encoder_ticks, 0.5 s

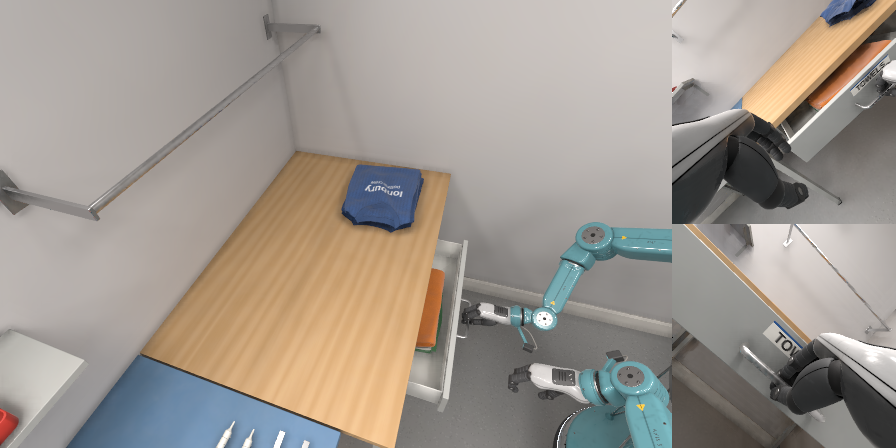R joints 75 28 -109 85 -27 -65 120, 655 -141 680, 63 0 -77, 77 0 63, 0, tips 16 44 123, 22 50 124, 7 46 123. L joints 103 41 -96 128 39 -83 90, 525 117 859, 14 -1 -99, -99 5 -14, 44, tips 15 -17 124, 21 -76 125, 4 -76 125. Torso joints 178. Base. Camera 794 550 1730, 28 -66 -69, -94 -34 -6
2901,2368,803,3010,1744,1305,3419,0,16,44,123,22,50,124,7,46,123,3223,2510,950,3510,2494,1103,3075,44,15,-17,124,21,-76,125,4,-76,125,178,0,0,2048

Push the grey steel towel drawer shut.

2919,2323,803,2897,1755,1375,3445,0,20,75,104,19,30,113,5,38,118,3223,2511,950,3510,2495,1104,3075,45,15,-17,124,21,-76,125,4,-76,125,178,0,0,2048
